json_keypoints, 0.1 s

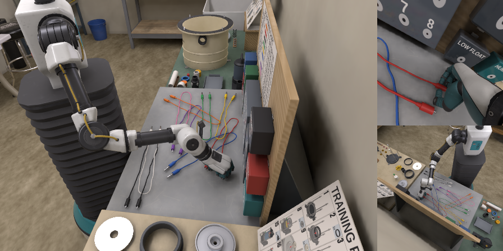R 443 -530 785, 9 11 -99, 82 -58 1, 6, tips 17 29 105, 19 56 107, 6 44 75, -10 40 66, -22 39 59. Base. Camera 123 -1119 1583, 25 73 -64, 93 -36 -5
{"arm": {"points": [432.1, -543.7, 903.6, 432.0, -522.6, 784.8, 453.2, -537.5, 784.9], "thumb": [17.3, 28.9, 105.4], "index": [19.0, 56.1, 107.5], "middle": [6.1, 43.5, 74.6], "ring": [-9.8, 40.3, 65.8], "little": [-21.6, 39.1, 59.1]}, "base": [0.0, 0.0, 0.000]}

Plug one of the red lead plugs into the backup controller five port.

{"arm": {"points": [430.9, -543.3, 900.3, 431.5, -522.8, 781.5, 450.4, -536.2, 781.5], "thumb": [17.3, 31.9, 104.4], "index": [19.0, 53.1, 105.4], "middle": [6.1, 43.5, 73.6], "ring": [-9.8, 40.4, 65.6], "little": [-21.4, 39.1, 59.0]}, "base": [-0.1, 0.1, 0.000]}
